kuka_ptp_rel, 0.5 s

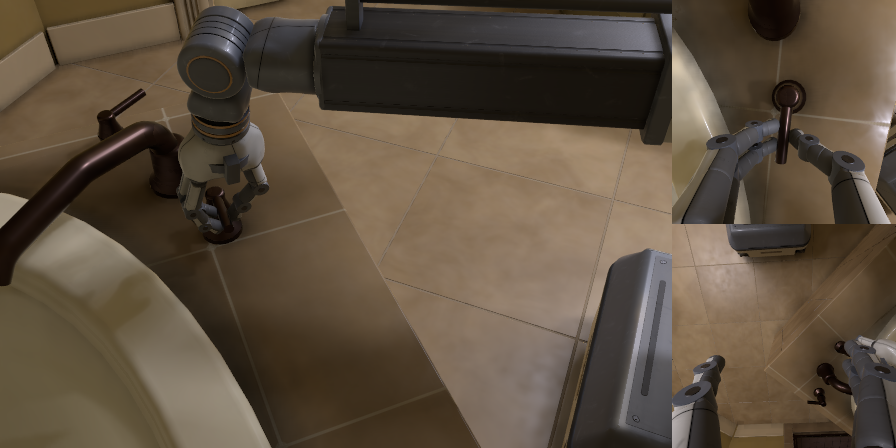R joints -21 111 276 0 -111 -69, 657 65 878, 0 0 -100, 0 100 0, 126, tips 0 -75 146, 12 74 147, -12 74 147. L joints 14 89 262 6 -80 33, 755 324 619, 18 -6 -98, -67 -74 -7, 8, tips 0 12 145, 12 -12 147, -12 -12 147. Torso joints 364. Camera 362 824 1215, 31 -64 -71, -91 -41 -3

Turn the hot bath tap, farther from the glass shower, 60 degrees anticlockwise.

L: PTP_REL {A1 -2.04, A2 -0.01, A3 -15.6, A4 -3.46, A5 1.47, A6 20.39}
L: GRIP(0.0)
L: SET_thumb({thumb_x 0.0, thumb_y -0.7, thumb_z -0.9})
L: SET_index({index_x 0.0, index_y 3.0, index_z -1.6})
L: SET_middle({middle_x 0.0, middle_y 2.0, middle_z -0.7})
